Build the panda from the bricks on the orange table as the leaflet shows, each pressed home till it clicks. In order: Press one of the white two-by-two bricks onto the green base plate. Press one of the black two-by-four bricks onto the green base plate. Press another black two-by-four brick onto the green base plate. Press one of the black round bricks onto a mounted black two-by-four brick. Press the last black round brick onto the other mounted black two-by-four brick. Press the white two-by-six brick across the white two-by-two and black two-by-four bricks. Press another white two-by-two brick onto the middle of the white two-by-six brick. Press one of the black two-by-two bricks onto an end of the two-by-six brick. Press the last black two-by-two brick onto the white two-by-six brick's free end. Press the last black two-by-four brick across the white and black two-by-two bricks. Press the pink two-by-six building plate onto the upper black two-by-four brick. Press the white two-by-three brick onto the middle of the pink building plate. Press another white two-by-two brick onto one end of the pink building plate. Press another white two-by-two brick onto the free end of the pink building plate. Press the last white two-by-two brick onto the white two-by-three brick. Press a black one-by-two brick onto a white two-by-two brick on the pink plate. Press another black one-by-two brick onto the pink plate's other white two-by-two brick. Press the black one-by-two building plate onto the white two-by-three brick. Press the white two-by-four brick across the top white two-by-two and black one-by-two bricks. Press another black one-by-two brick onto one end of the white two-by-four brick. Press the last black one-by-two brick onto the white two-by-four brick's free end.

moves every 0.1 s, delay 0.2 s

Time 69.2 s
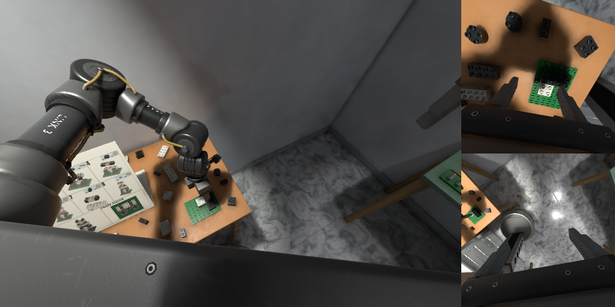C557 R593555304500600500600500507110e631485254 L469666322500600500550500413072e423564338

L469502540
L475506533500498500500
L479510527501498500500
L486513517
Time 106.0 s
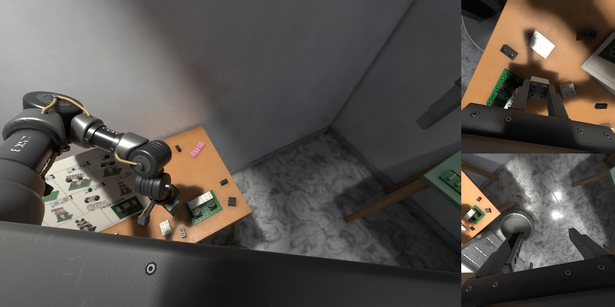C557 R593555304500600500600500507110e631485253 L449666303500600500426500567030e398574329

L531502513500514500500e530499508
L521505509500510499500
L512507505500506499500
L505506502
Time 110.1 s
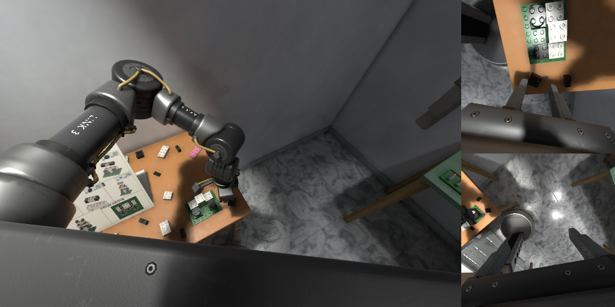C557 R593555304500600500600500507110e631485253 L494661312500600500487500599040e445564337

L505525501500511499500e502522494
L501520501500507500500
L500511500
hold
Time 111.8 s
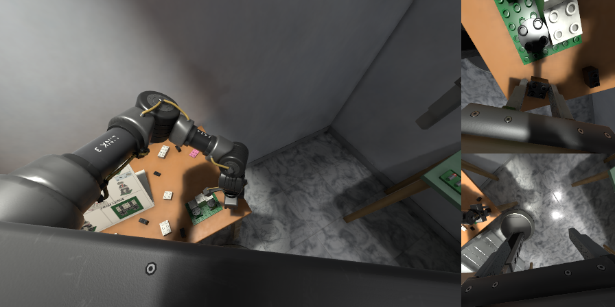C557 R593555304500600500600500507110e631485253 L499681312500600501508499600040e451580332

hold
hold
hold
hold
hold
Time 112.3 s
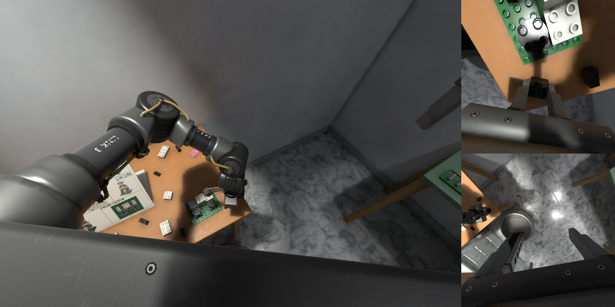C557 R593555304500600500600500507110e631485253 L499681312500600501508499600031e451580332

L500498500
L499490500
L497480500500498500500
L487472501499490500500
L476468503499481500500
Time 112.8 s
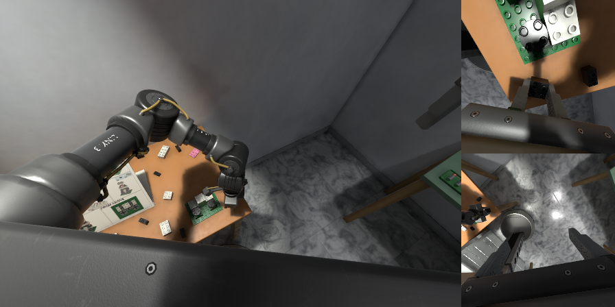C557 R593555304500600500600500507110e631485253 L499677312501600501507499600030e450578333

L465469505500473500500e465479510
L460473505500471500500
L460479504499472501500
L465484504499476501500
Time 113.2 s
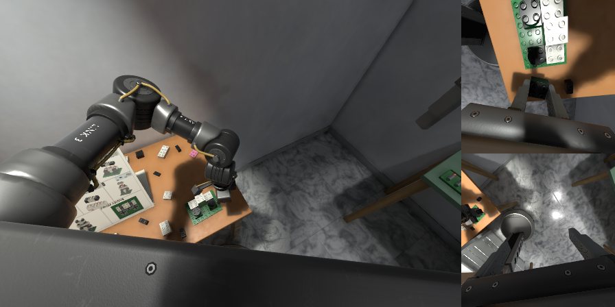C557 R593555304500600500600500507110e631485253 L489666313501600501480499598030e441572336

L476493503500483500500
L484501502500489500500
L492504500
hold
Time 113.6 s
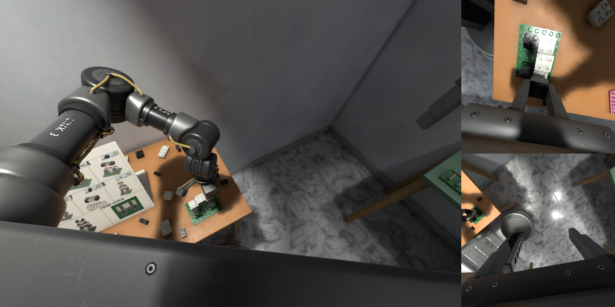C557 R593555304500600500600500507110e631485253 L477661315501600500453500588030e427567337

L500501500
hold
L500500500
L500504500
L500511500
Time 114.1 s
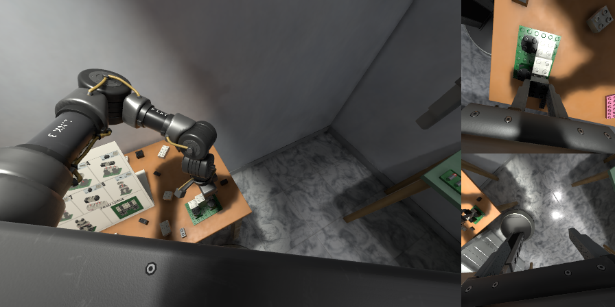C557 R593555304500600500600500507110e631485253 L476662315500600500450500587030e425568337

L500516500
L499515500
L498510499
L498505498
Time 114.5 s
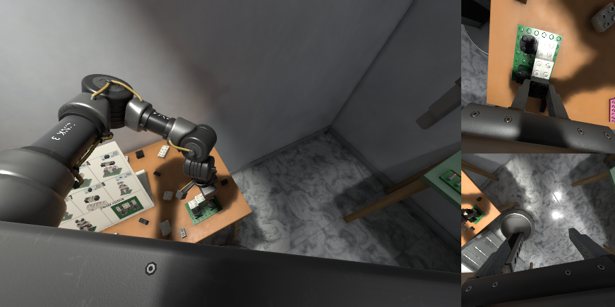C557 R593555304500600500600500507110e631485253 L476667315500600500450500587030e425572336

hold
L500500501
hold
L500500500
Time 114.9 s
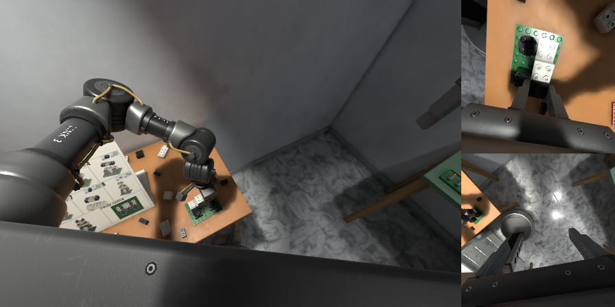C557 R593555304500600500600500507110e631485253 L475668314500600500450500587030e425573336

L500503498
L500508499
L500510500
L500508500500499500500
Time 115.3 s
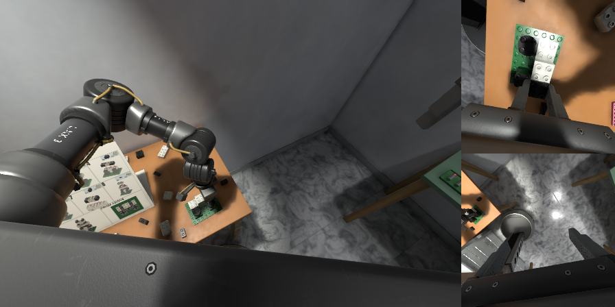C557 R593555304500600500600500507110e631485253 L475669315500600500450500587030e425573336

hold
hold
L500503500
L500500500500500500510e502497501
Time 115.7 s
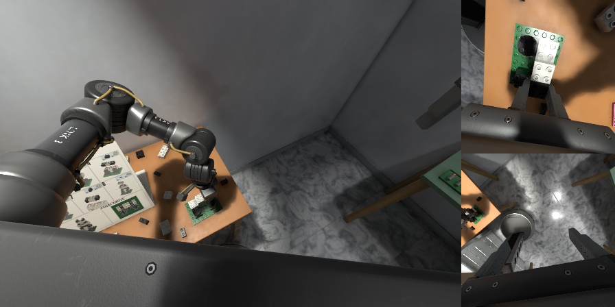C557 R593555304500600500600500507110e631485254 L476669315500600500450500587030e425574336

hold
hold
hold
L500498499
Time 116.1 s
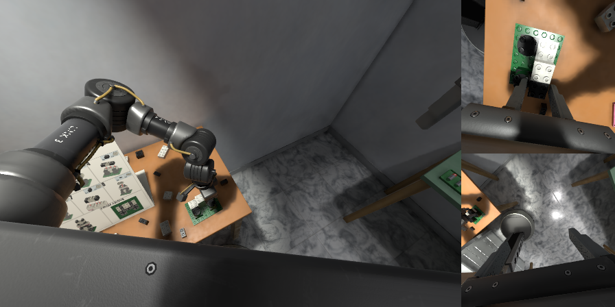C557 R593555304500600500600500507110e631485253 L475669315500600500450500587040e425573335

L499490500
L499480501500499500500
L496469505500496500500
L491464510500493500500
